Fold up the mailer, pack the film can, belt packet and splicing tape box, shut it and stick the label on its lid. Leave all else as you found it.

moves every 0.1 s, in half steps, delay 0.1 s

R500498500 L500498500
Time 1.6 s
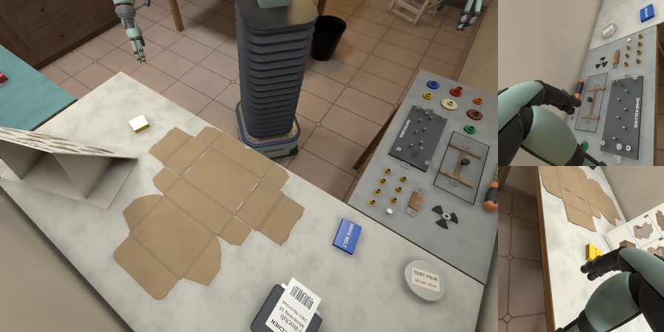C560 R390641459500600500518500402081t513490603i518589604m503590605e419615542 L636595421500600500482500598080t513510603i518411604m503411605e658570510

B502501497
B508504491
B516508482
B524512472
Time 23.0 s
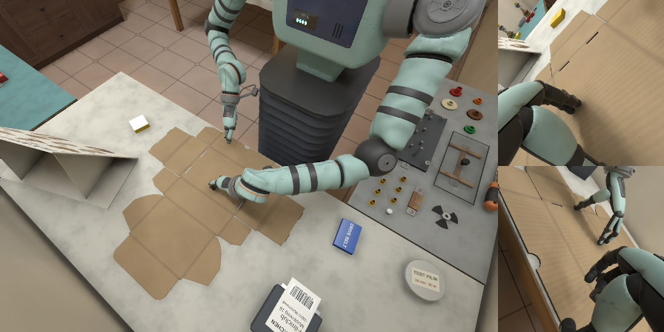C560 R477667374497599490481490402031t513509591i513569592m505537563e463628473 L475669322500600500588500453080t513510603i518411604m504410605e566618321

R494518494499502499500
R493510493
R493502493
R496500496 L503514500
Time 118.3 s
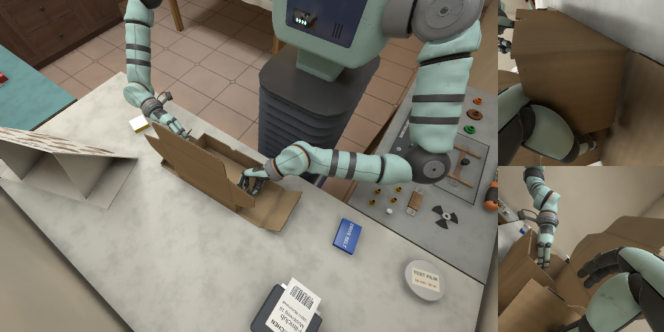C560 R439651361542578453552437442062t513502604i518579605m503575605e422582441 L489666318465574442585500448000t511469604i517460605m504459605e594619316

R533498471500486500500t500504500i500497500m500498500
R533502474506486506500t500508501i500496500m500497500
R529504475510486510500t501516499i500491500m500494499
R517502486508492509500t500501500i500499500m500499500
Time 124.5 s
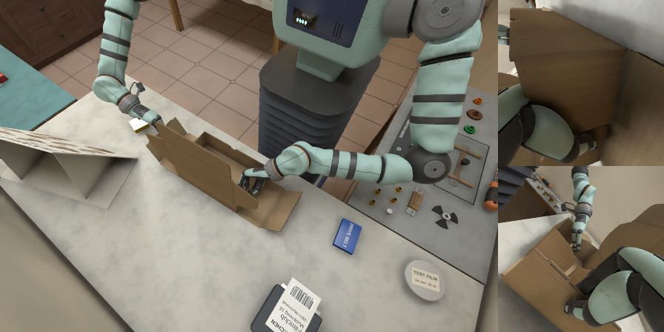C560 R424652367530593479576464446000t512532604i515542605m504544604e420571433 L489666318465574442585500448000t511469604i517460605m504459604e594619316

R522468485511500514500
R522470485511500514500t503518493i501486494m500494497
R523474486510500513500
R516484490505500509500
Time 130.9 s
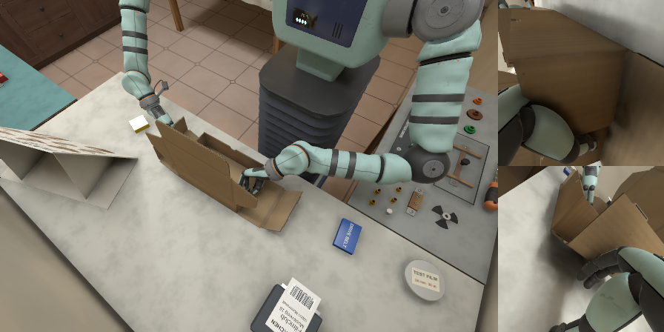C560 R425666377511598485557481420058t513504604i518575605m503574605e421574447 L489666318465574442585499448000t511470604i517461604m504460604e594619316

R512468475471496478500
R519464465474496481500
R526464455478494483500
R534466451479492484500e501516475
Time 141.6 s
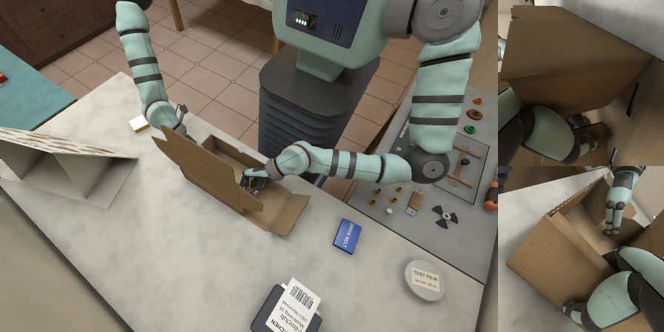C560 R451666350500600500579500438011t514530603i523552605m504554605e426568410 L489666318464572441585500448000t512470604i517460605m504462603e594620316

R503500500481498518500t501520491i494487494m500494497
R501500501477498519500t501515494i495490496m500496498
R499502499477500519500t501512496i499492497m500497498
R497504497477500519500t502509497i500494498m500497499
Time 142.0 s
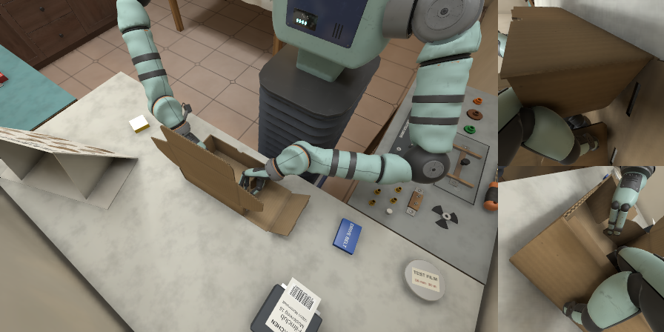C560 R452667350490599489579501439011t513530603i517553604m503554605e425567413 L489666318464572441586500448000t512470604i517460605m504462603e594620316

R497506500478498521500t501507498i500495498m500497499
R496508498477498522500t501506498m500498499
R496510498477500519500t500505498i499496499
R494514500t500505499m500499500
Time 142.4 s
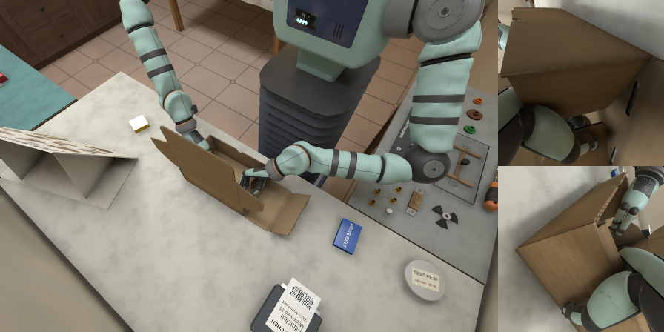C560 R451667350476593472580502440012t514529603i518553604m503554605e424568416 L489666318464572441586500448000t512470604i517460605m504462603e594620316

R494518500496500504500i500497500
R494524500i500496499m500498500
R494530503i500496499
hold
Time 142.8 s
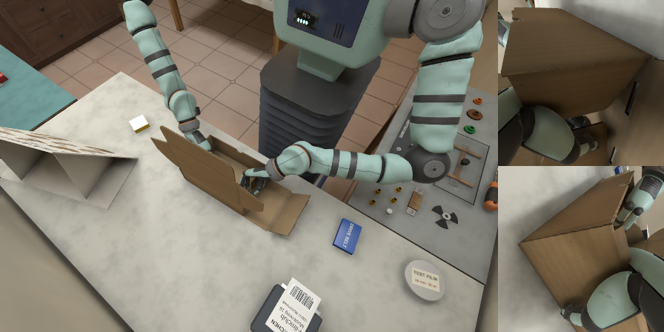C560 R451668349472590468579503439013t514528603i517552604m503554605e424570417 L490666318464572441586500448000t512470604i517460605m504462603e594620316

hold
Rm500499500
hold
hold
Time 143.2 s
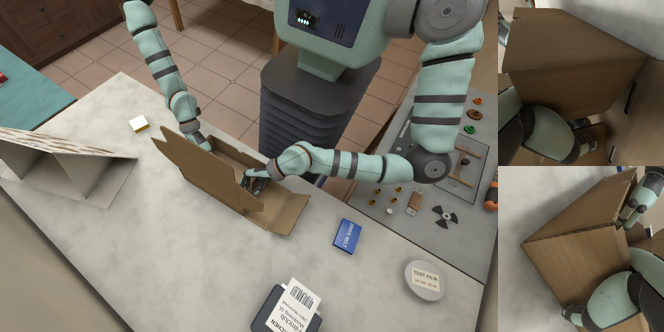C560 R451668349471591470579505438011t513528603i517551604m503552604e424569415 L490666318464573441586500448000t512470604i517460605m504461603e594620316

hold
Lt502480493i499513494m500504498
R496524501 Lt499500500i500501500m500501500
Lt500501500i500499500m500499500
Lt500501500i501499500m500498500
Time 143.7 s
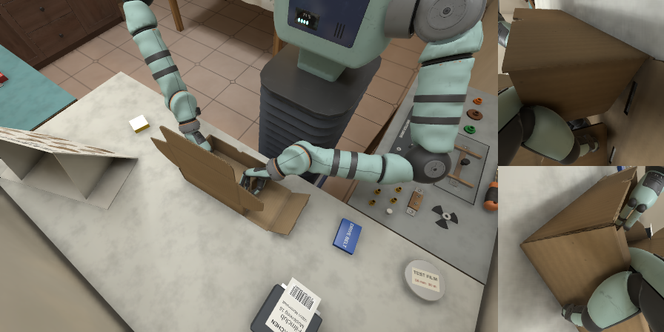C560 R451668349471591470579505438011t513528604i517551604m503552604e424569415 L490666318464573441585500448000t511472604i517459605m504461603e594620316

Lt501501500i500498500m500497500
Lt501502500i500497500m500497500
Lt501507500i500487500m500488501
Lt501514500i500481500m500483502
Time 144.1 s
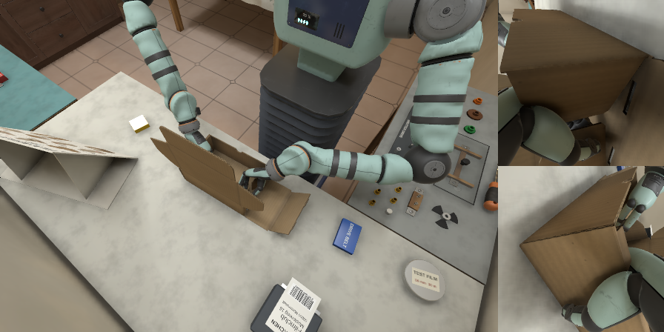C560 R451668349471591470579505438011t512528604i517551604m503552604e424569415 L490667318465573442585500448004t512474604i517456605m504458603e594620316

Lt501518499i500482500m500485501
Lt501516499m500487501
Lt501512499
R496524501493498501500
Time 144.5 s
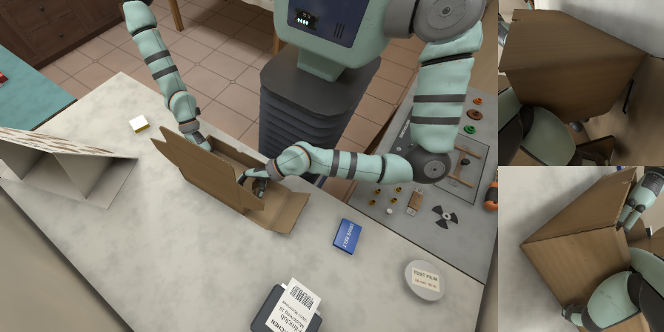C560 R451668349471591470579504438011t512528604i517551604m503552604e424569416 L490667318465573442585500448040t513491604i517437605m504440605e594620316

R496522501 L504492507t500503500
R497518503 L512466524t500499500
R497516503 L516438531t499497501
L516420531t500495501e513484488
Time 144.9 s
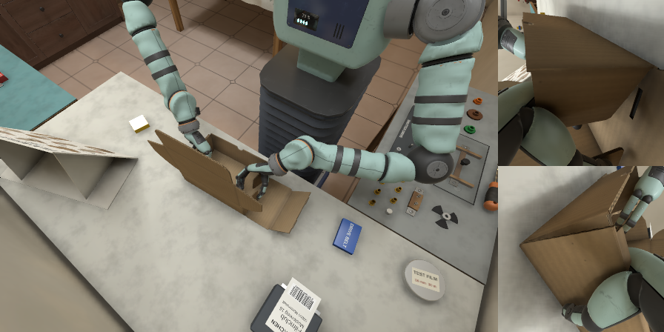C560 R451668349471591469579504439011t513528603i517551604m503552605e424569416 L492662322464573441585500448045t513495603i517437605m504437605e596620316

L522420517503498500500t500504501i500490500m499489500
L533432496509492497500t500504500i500489500m499488500
Rt501505499 L546452478517486495500t500503500
L559470463526480495500
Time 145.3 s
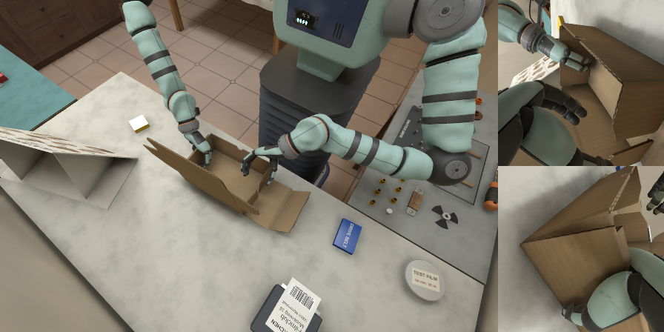C560 R451668349472591469579504439011t513528603i517551604m503552605e424570416 L498646324467575443587501451056t513496604i517428605m503428605e600615312

L565482455528478495500
L566488453528478492500
L566488453528478492500
L566488453530478494500
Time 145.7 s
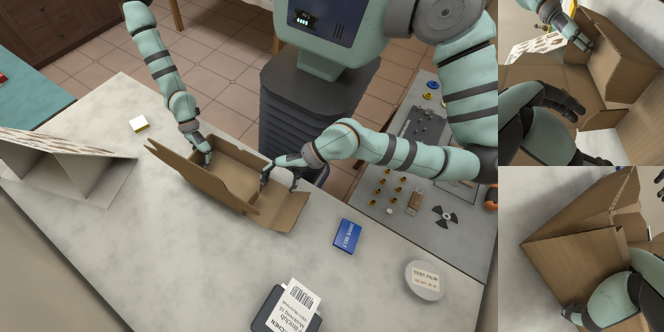C560 R451668349472591469579504439011t513528604i517551604m503552605e424570417 L512643315478586454593506465058t513496604i517426605m503425605e613606309

L565490452528478492500
L563492453528478492500
L560504456528478492500
L555520462528478492500
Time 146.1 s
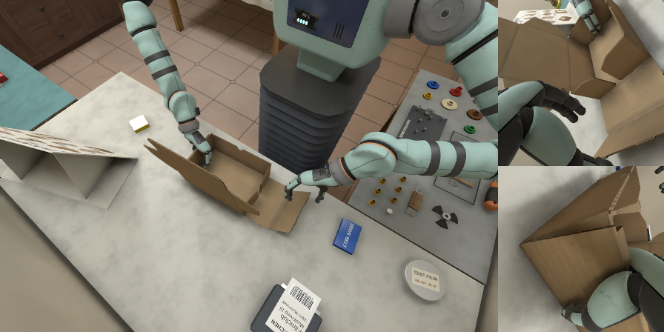C560 R451668349472591469579504439011t513528604i517551604m503552605e424570417 L527641306489595472598507482058t513496604i517426605m503425605e626592307

L549540467527478494500
L542556471527478494500
L530564479524482493500
L519566488516488496500
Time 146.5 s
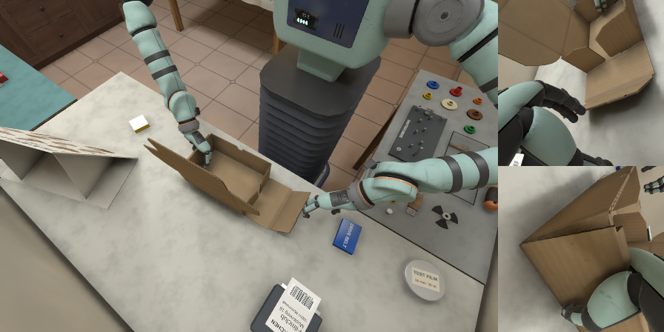C560 R451668349472591469579504439011t513528604i517551604m503552605e424570417 L540652298497600495600503502058t513496604i517426605m503425605e632586309

L507568496
L499568501501498499500
L497550503
L497520503
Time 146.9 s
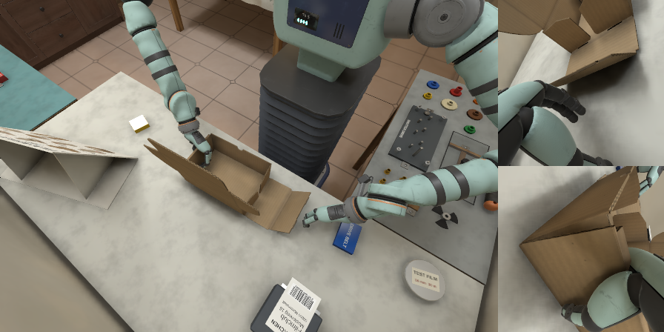C560 R451668349472591469579504439011t513528604i517551604m503552605e424570417 L541666297498600500600502506058t513496604i517426605m503425605e631594311

hold
L497498500
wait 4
L494498503
hold
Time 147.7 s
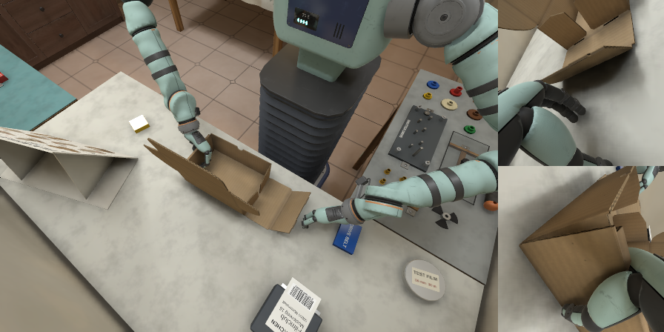C560 R451668349472591469579504439011t513528604i517551604m503552605e424570417 L541669297498600500600502506058t513496604i517426605m503425605e630596312

hold
hold
L500458500
L499422499t500496500i500503500m500503500
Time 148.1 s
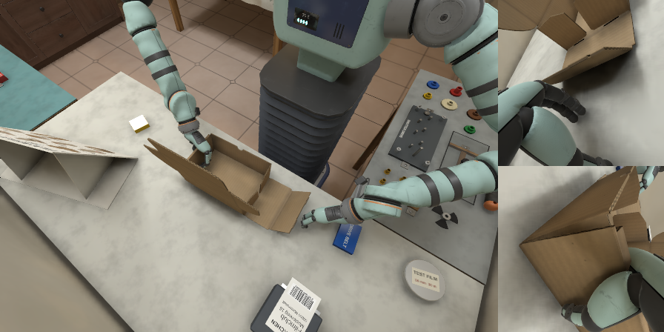C560 R451668349472591469579504439011t513528604i517551604m503552605e424570417 L541668297498600500600502506058t513496604i517426605m503425605e630596312

L491418503493504501500t500494500i500505500m500508500
L481430507486510503500t500494500m500505500
L469448513477516505500t500495500i500505500m500505500
L457466522472518505500t500495500i500505500m500505500
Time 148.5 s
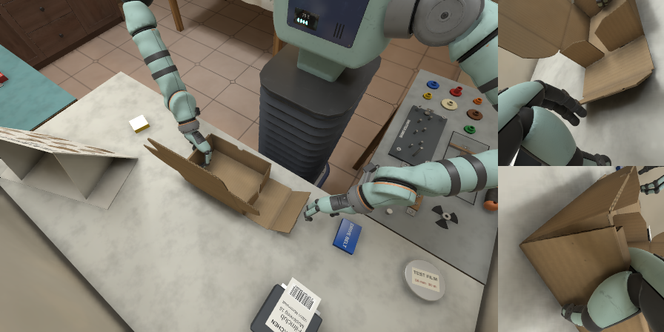C560 R451668349472591469579504439011t513528604i517551604m503552605e424570417 L538651298496600492600504501047t513491604i517430605m503431605e632587309

L451480530470520506500t500499500i500501500m501500500
L448488533469520508500t500490499i500506499m500503499
L450492534467520506500t500499500i500502500m500502500
L450492534467520506500t500492499i500506499m500504499
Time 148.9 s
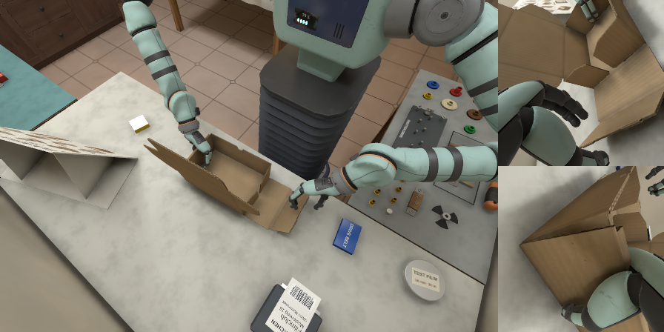C560 R451668349472591469579504439011t513528604i517551604m503552605e424570417 L529648303490596473599507487041t513487604i517434605m504433605e628593309

L448494536469520508500t501482496i500513498m500508499
L448494536469520508500t500501500i500499500m500500501
L450494534467520506500m500498501
L451494533467520506500t499511502
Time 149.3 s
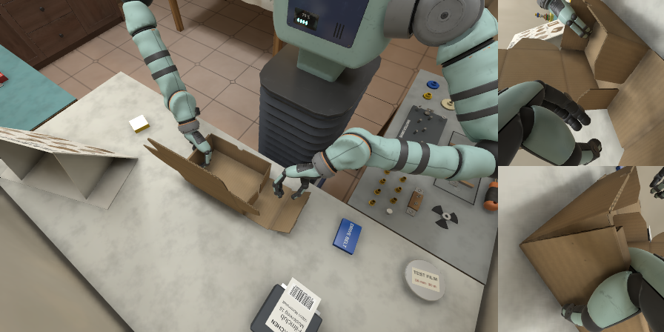C560 R451668349472591469579504439011t513528604i517551604m503552605e424570417 L518646309479585453595507470020t514475602i517443604m503439604e620604311

L451494533469520508500
L451498533470520506500
L453510529474518505500
L454524522480514505500
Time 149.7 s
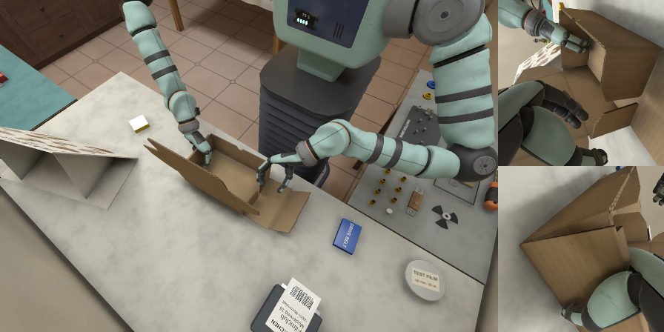C560 R451668349472591469579504439011t513528604i517551604m503552605e424570417 L506645317465569436588502453037t513485604i517436605m503435605e612613313

L459540515489508503500
L464552509
L477548502
L492538497
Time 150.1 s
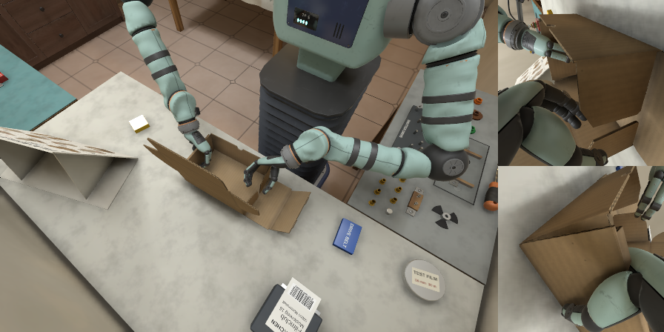C560 R451668349472591469579504439011t513528604i517551604m503552605e424570417 L497655319461563433586499449037t513485604i517435605m503435605e604620318

L496534493
L495530491
L493520490
L492510489
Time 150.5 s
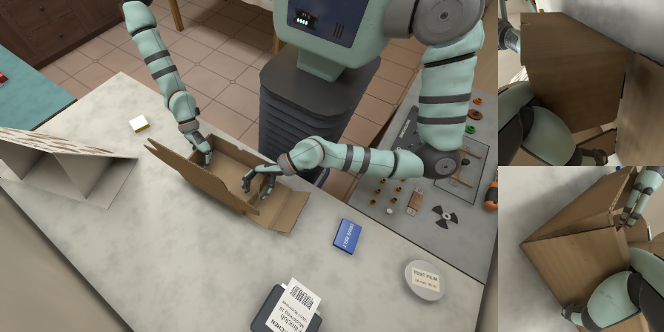C560 R451668349472591469579504439011t513528604i517551604m503552605e424570417 L496662318461563433586500449037t513485604i517435605m503435605e603622320

L493504493
hold
hold
L497500497t500496500i500502500m500503500
L496502496t500494500i500504500m500505500
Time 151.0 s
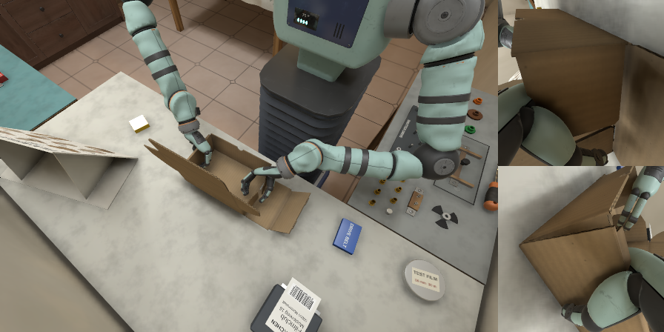C560 R451668349471591469579504439011t513528604i517551604m503552605e424569416 L495663316461564434586500449037t513485604i517435605m503435605e602622320

L494502494m500505500
L494502494t500495500i500504500m500505500
Lt500496500i500504500m500505500
L494502497500498500500t500496500i500504500m500505500
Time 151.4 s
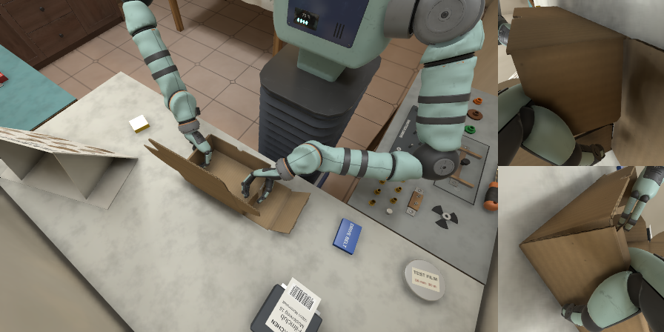C560 R451668349471591469579504439011t513528604i517551604m503552605e424569416 L495664315461564434586500449026t513479604i517440605m503441605e602622319

L494502494t500502500i500504500m500505500
L496502496i500504500m500505500
L497502497i500504500m500505500
Li500504500m500505500
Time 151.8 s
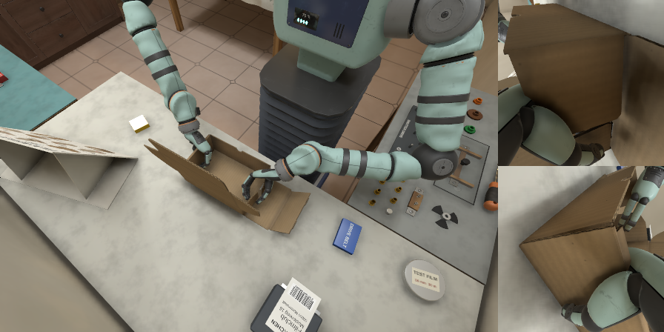C560 R451668349471591469579504438011t513528604i517551604m503552605e424569416 L494664315462564433586500450021t513480604i517445605m503447605e601622319

Li500504500m500505500
Li500504500m500506500
Li500504500m500506500
Li500504500m500506500
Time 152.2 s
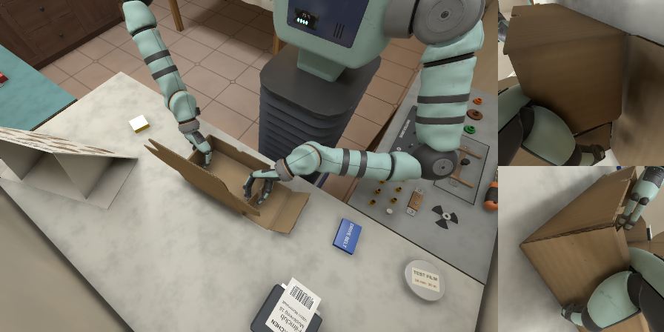C560 R451668349471591469579504438011t513528604i517551604m503552605e424569416 L494664315462564434586500450016t513481604i517449605m503453606e601622319

Li500504500
Li500504500
Li500504500
Li500505500
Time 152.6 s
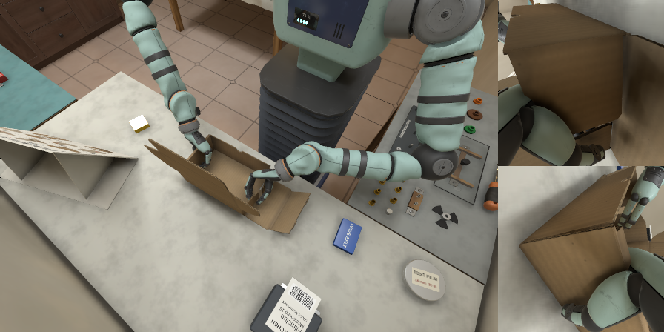C560 R451668349471591469579504438011t513528604i517551604m503552605e424569416 L494664315462564433586500450012t513481604i517454605m503458606e601622319

Lt500494499i500501499m500501499
Lt501487498i500505498m500504498
Lt501481495i500508496m501506497
Lt502482495i499509496m501506497
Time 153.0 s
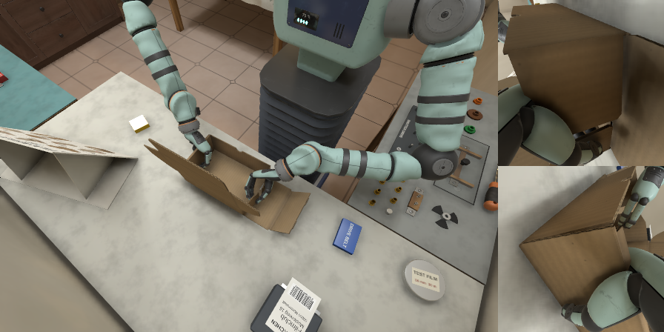C560 R451668349471591469579504438011t513528604i517551604m503552605e424569416 L494664315462564434586500450002t513474604i517458604m503460605e601622319

Lt501485495i499508496m501508496
L497502500499500501500i499507497m500509496
Lm499510496
Lt501485495
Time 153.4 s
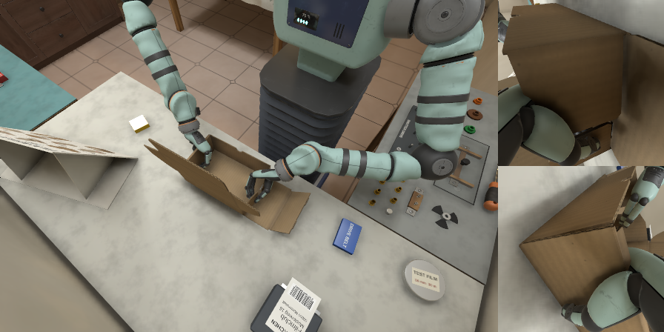C560 R451668349471591469579504438011t513528604i517551604m503552605e424569416 L494664315462564433586500450000t513472603i516461603m506460605e601622319

Lm499509495
L499502499501500499500
L500504500506500497500
L501504501509500495500
L501506501510500493500
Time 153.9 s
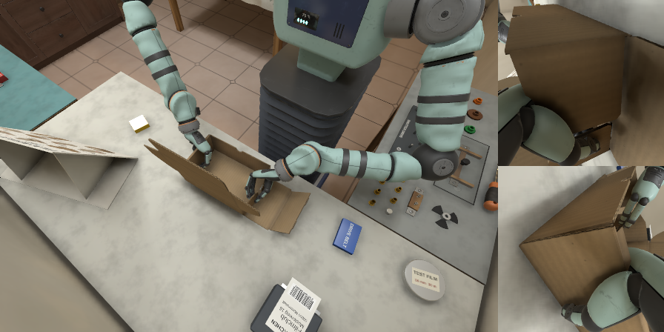C560 R451668349471591469579504438011t513528604i517551604m503552605e424569416 L494664315462566435586500450000t512472604i516462603m504461605e601621319

L500508503509500495500
L500510503507500496500
L501510501
Lt504484495i500505498
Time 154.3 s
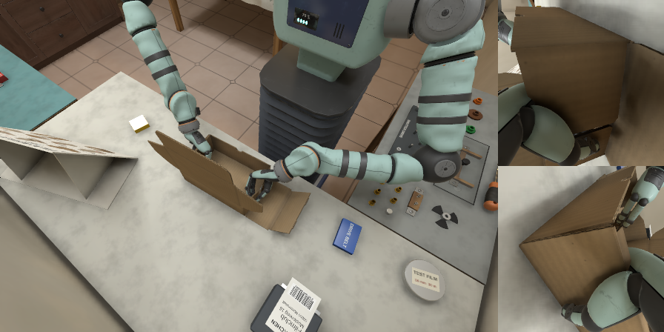C560 R451668349471591469579504439011t513528604i517551604m503552605e424569416 L495665316464571439586500449000t512472604i516462603m504461605e599619316

hold
hold
R496512501494496500500
R494508500494494500500t502514495i500493498m500497499
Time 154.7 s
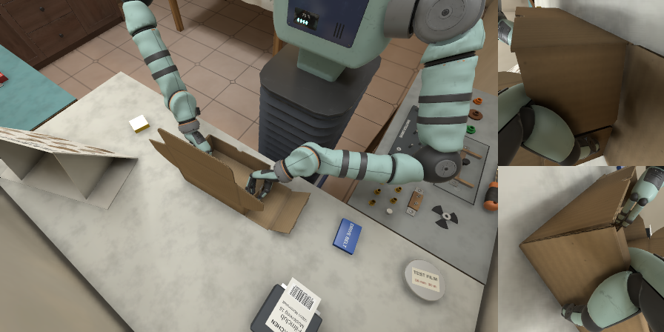C560 R451668349471591469579504438011t513528604i517551604m503552605e424569416 L495665316465571440586500449000t512472604i516462603m504461605e599619316

R494504497494492500500t503526488i500485494m500493497
R494502497494492500500t504531482i499481491m500491495
R496502498492492497500t504531483i499483492
R497502500489492491500t504532482i498484493m501493497
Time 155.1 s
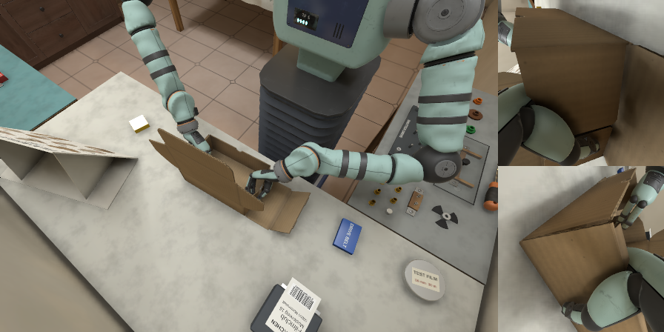C560 R450668349472590468581504441004t514530603i519546603m503548603e424569416 L495665316465572440586500449000t512472604i516462603m504461605e600619316

R497502503489492488500i496485493m501494498
R496502504489492488500t503533481
Ri499485492
R500504503492494494500
